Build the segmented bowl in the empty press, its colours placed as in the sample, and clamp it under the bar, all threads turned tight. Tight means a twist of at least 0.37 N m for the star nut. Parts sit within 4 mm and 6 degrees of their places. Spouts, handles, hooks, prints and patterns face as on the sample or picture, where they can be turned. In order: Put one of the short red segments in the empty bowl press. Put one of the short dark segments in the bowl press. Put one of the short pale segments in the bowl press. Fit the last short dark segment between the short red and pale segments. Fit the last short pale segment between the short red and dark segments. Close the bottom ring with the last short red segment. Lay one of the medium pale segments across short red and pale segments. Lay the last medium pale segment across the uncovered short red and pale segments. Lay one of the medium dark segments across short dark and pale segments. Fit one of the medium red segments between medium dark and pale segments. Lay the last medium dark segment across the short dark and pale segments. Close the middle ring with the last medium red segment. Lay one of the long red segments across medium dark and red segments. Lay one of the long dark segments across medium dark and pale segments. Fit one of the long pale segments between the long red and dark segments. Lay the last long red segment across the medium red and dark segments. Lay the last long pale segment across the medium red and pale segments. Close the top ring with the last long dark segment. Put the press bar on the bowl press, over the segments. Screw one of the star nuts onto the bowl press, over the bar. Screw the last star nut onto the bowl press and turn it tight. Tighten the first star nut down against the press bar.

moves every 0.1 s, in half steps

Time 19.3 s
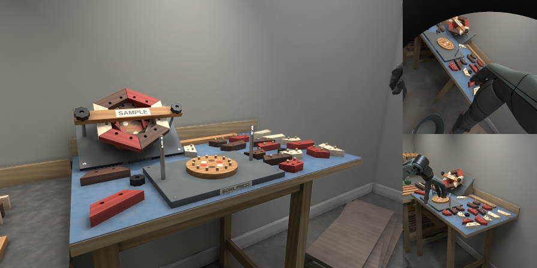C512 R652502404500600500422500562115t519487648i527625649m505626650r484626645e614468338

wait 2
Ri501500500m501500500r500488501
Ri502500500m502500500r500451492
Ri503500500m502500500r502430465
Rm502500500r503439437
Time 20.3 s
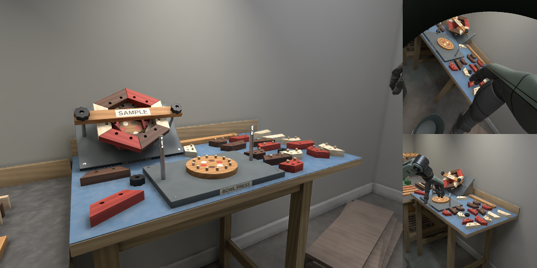C512 R652502404500600500422500562115t519487647i530625649m508626650r487548581e614468338

B500500498
B500500493
B500500486
B500500480
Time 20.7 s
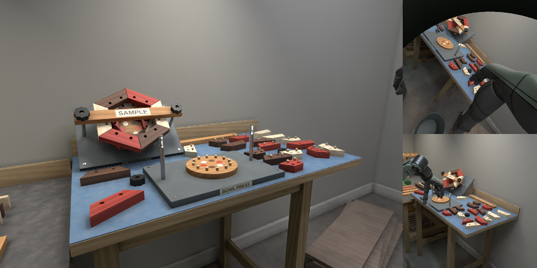C512 R655502402500600500423500564115t519487647i530625649m508626650r487548580e616468337

R502500499 B500500473
B500500467
B500500461
B500500457
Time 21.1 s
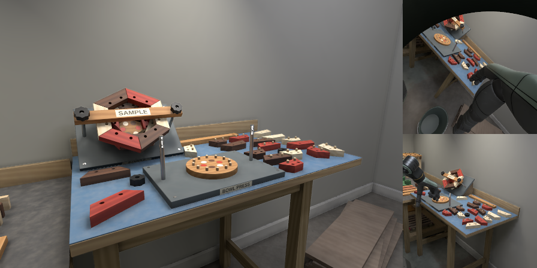C512 R667502394500600500430500571115t519487647i530625649m508626650r487548580e621468332

B500500452
R502500499 B500500447
B500500443
R500498497 B500500440
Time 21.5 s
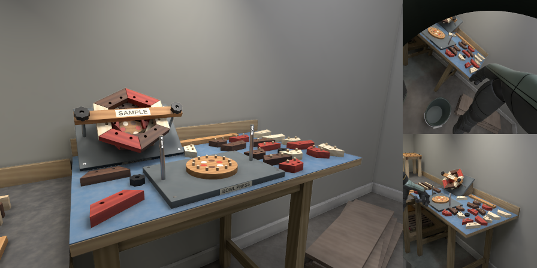C512 R684503376500600500442500582115t519487647i530625649m508626650r487548580e629468323

B500500437
B500500435
B500500434
B500500433
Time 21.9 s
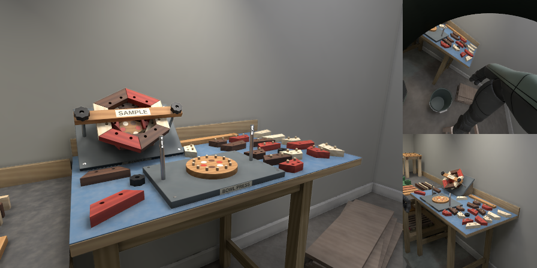C512 R701502352500600500460500591115t519487647i530625649m508626650r487548580e637468311

R500500500 B500500433
B500500434
B500500435
B500500436
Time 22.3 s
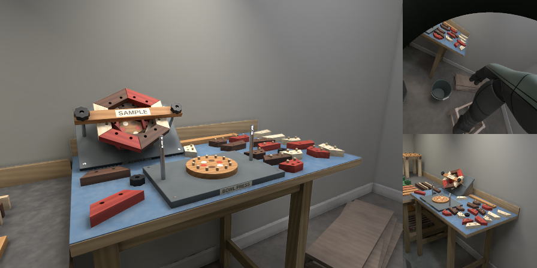C512 R714502323500600500479500598115t519487647i530625649m508626650r487548580e642468296

B500500439
B500500443
B500500446
B500500450
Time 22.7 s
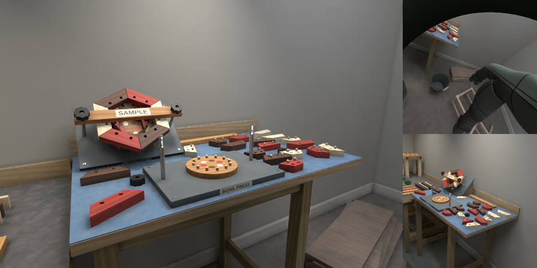C512 R719502297500600500497500600115t519487647i530625649m508626650r487548580e644468283

R498500501 B500500455
B500500461
B500500466
B500500472
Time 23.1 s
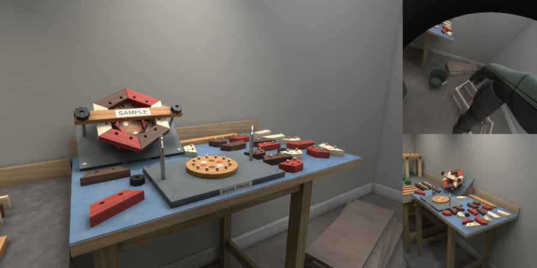C512 R720502278500600500510500600115t519487647i530625649m508626650r487548580e644468274

B500500478
R500500503 B500500485
B500500492
hold
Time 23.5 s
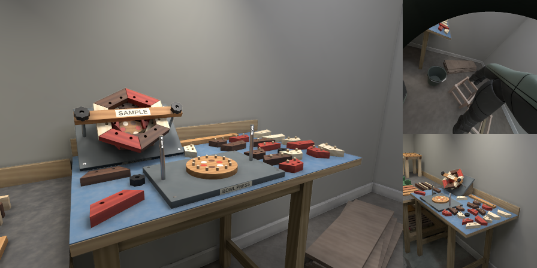C512 R720502271500600500515500599115t519487647i530625649m508626650r487548580e644468271

hold
R486502527500498490500t500501500i500497501m500499500
R470506555498494478500t500504501i500493501m500496500
R458512578498490476500t500507501i500490501m500492500
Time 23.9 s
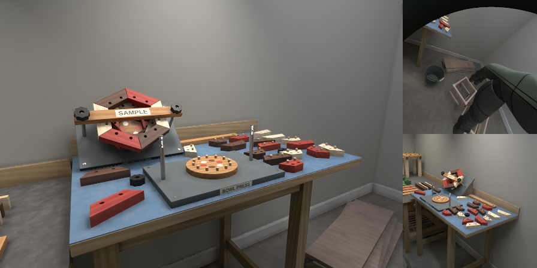C512 R718503277508600499513500599115t520488648i530622650m508624650r487548580e638474275

R451516592498490476500t500510501i500489500m500490500
R449520596500490477500t500511500i500490499m500489500
R450522594502488480500t500511500i500490500m500489500
R450522594505488483500t500511500i501490500m500489500
